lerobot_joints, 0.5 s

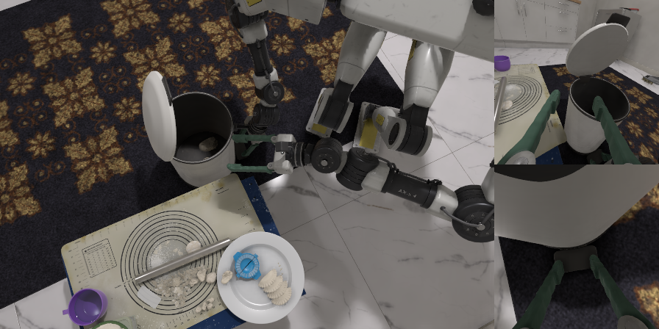R joints 20 28 -41 83 27 -45 80, 270 -375 37, 21 -26 -94, -78 -63 0, 56. L joints 90 -2 -99 92 3 -26 46, 443 -334 444, 18 -92 -34, -98 -20 0, 70. Torso joints 18. Camera 730 -208 1330, -29 -9 -95, -34 94 1
{"right_j1.pos": 20.2, "right_j2.pos": 27.5, "right_j3.pos": -40.8, "right_j4.pos": 83.3, "right_j5.pos": 26.9, "right_j6.pos": -45.0, "right_j7.pos": 79.6, "right_grip.pos": 45, "left_j1.pos": 89.8, "left_j2.pos": -1.8, "left_j3.pos": -99.4, "left_j4.pos": 92.1, "left_j5.pos": 3.5, "left_j6.pos": -26.1, "left_j7.pos": 45.5, "left_grip.pos": 56, "t1.pos": 18.4}

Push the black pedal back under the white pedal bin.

{"right_j1.pos": 20.8, "right_j2.pos": 26.9, "right_j3.pos": -40.8, "right_j4.pos": 81.5, "right_j5.pos": 26.6, "right_j6.pos": -44.1, "right_j7.pos": 79.9, "right_grip.pos": 45, "left_j1.pos": 93.6, "left_j2.pos": 6.9, "left_j3.pos": -93.4, "left_j4.pos": 104.1, "left_j5.pos": -7.9, "left_j6.pos": -42.3, "left_j7.pos": 56.0, "left_grip.pos": 56, "t1.pos": 18.1}
